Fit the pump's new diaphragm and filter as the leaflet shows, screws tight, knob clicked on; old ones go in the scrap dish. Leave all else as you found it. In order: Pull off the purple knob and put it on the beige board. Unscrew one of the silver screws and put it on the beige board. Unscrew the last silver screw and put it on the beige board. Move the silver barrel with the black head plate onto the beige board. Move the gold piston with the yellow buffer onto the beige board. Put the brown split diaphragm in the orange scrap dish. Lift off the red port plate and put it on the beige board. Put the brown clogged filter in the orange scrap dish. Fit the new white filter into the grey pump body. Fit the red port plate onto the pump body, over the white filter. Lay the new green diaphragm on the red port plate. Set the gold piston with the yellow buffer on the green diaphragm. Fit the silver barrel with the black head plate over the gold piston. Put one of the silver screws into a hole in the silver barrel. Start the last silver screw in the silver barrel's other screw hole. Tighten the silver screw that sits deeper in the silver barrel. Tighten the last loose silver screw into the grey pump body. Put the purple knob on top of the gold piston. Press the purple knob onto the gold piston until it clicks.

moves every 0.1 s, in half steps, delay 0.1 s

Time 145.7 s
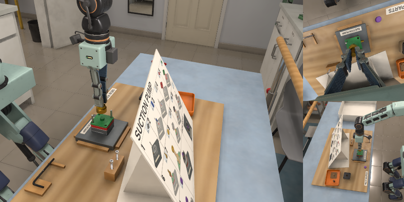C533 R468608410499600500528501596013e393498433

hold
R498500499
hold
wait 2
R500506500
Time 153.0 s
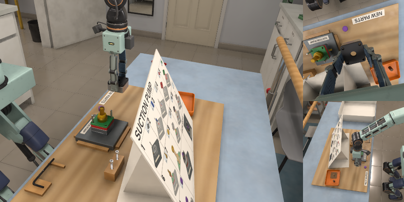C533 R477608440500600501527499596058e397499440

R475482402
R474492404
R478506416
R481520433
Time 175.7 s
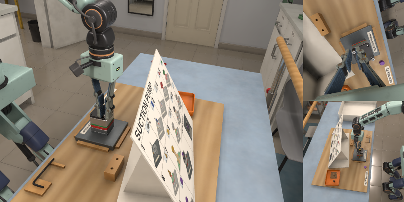C533 R472614403500600500405500530014e397502423

R500500500500382500500
R500500500500380500500
R500500500501390498500
R500500500501432498500
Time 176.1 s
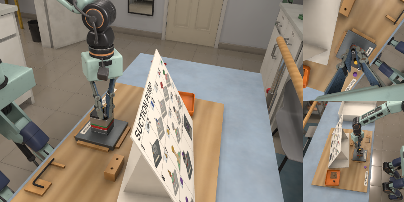C533 R471613403500600500417499445014e396502418

R500500500500476500500
R500500500
R500500500
R500500500500504500486
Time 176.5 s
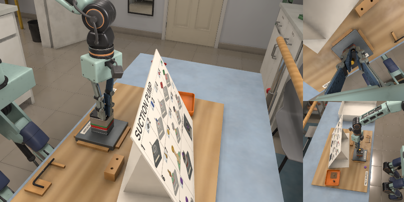C533 R472614403500600500438500422014e395503417

R500500500500518500500
R500500500500538500500
R498500499500572500500
R498500499500602500500
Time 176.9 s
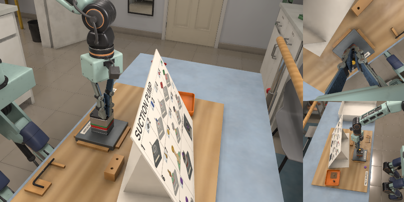C533 R472613403500600500427500432008e395502418

R498500499499618502500
R499500497501620503500
R499500497501620503500
R499500497502618501500
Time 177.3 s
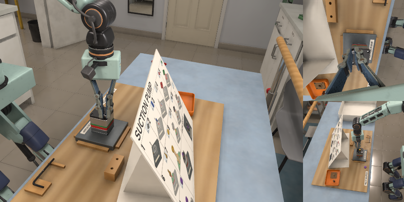C533 R472613403500600500400500508008e396502422

R499500497500618500500
R501500498499618502500
R501500498501620503500
R501500498501620503500
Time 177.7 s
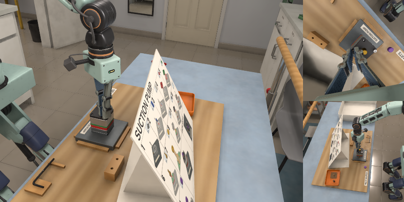C533 R471613403500600500444500583008e398501426

R499500497499618502500
R501500496499618502500
R501500496500620500500
R501500496500618500500
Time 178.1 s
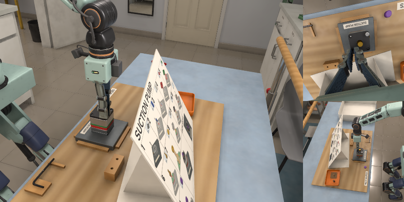C533 R471613403499600501530500595008e399501430

R501500496499618502500
R501500496499620502500
R501500496499620502500
R501500496500620500500
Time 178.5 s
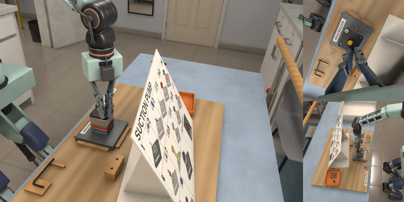C533 R471613403500600501593500536008e401502433

R501500496500618500500
R501500496499618502500
R499500494499620502500
R499500494499620502500
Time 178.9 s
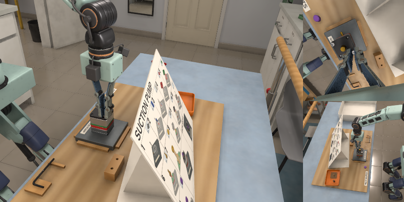C533 R472613403500600501586500450008e402502437

R499500494499618502500
R499500494499610502500
R499500494499570502500
hold
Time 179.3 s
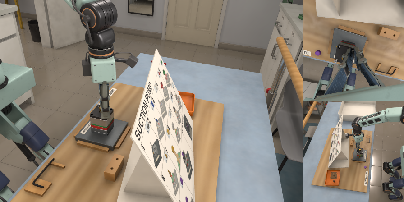C533 R472613403500600501517501401008e404503442

hold
R499500494497500501500
hold
hold
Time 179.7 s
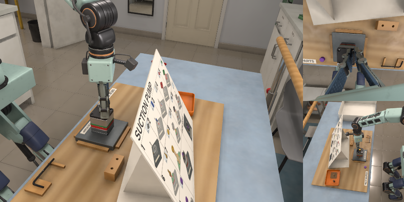C533 R472613403500600500505500400008e404503443

R499502494500482500510
R499502494500458500506
R499502497498424499500
R499502502498394499500
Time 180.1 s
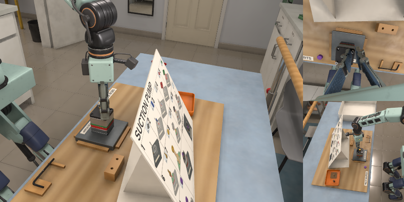C533 R471613402500600500519500402018e404503442

R500500500498382499500
R500500500500380500500
R502500501500380500500
R500500500498380499500
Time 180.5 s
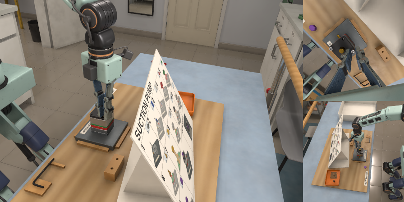C533 R471614403500600500586500448014e402502438

R500500500498380499500
R500500500500382500500
R500500500500382500500
R500500500501382498500
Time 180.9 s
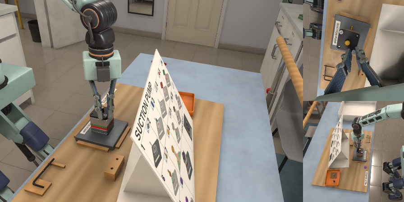C533 R472614403500600500594500535014e401502433

R500500500501380498500
R500500500498380499500
R499500502498380499500
R499500502500380500500
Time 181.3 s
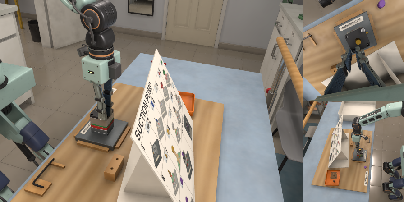C533 R472614403500600500531500595014e399501429

R500500500500382500500
R500500500498380499500
R500500500498380499500
R500500500500380500500
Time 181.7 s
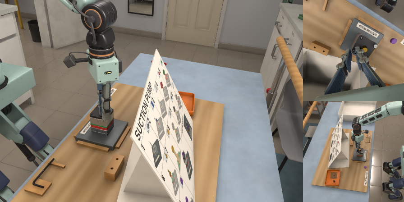C533 R471614403500600500445500584014e398502426

R500500500500382500500
R500500500501382498500
R500500500501380498500
R500500500498382499500
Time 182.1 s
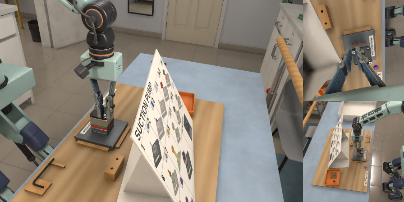C533 R471614403500600500400500509014e397502422

R500500500498380499500
R500500500500388500500
R500500500501432498500
R500500500501476498500
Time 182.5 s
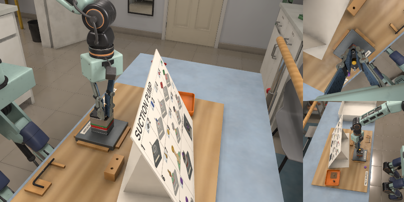C533 R471614403499600500430499429014e395503417

hold
hold
R500500500500518500486
R500500500500542500500
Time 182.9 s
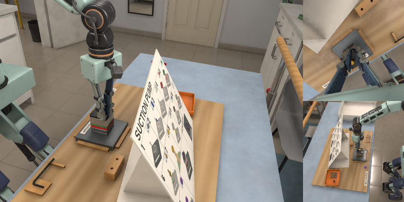C533 R471614403500600500437500423014e395503417

R500500500500576500500
R498500499501604503500
R498500499501616503500
R498500499499618502500
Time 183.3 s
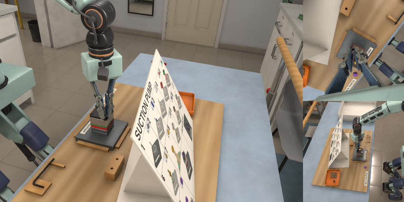C533 R472614403500600500407500464008e396502419

R498500499499620502500
R499500497502620501500
R501500498502620501500
R501500498499618502500
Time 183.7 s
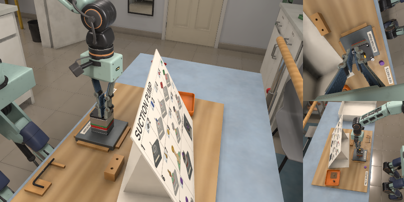C533 R471614403500600500414500551008e397502424

R501500498499618502500
R501500498500620500500
R502500497502618501500
R502500497502618501500
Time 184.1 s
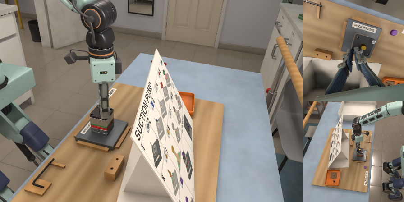C533 R471614403500600500486500599008e398501428

R502500497499620502500
R501500496499620502500
R501500496500620500500
R501500496500620500500
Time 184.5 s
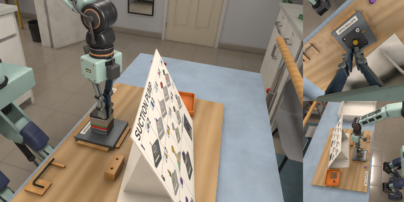C533 R471614403500600501576500565008e400501432

R501500496499620502500
R501500496499620502500
R501500496499620502500
R499500494499618502500
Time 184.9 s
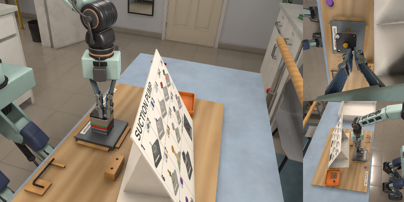C533 R471614403500600501600500492008e401502435

R499500494499620502500
R499500494499618502500
R499500494499620502500
R499500494499610502500
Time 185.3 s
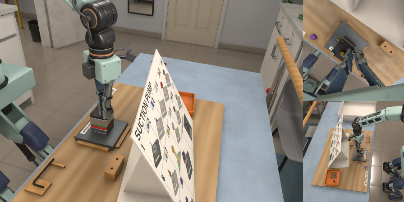C533 R472614403500600501556500417008e403502440

R499500494499570502500
R499500494499526502500
hold
hold
